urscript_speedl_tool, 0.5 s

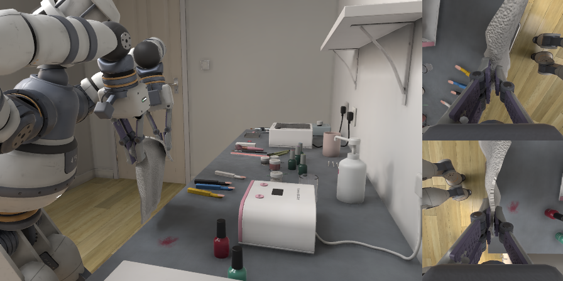R -161 159 640, 7 96 25, 96 0 -28, 2. L -122 171 779, 17 98 -14, -99 16 -6, 4. Camera 1096, 0 21 98, 100 2 0

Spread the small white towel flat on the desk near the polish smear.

speedl(in_tool([-0.040, -0.017, 0.132, -0.01, -0.39, 0.01]), a=5) # right
rq_move(254) # right
speedl(in_tool([-0.033, 0.056, 0.146, 0.00, 0.00, -0.52]), a=5) # left
rq_move(246) # left
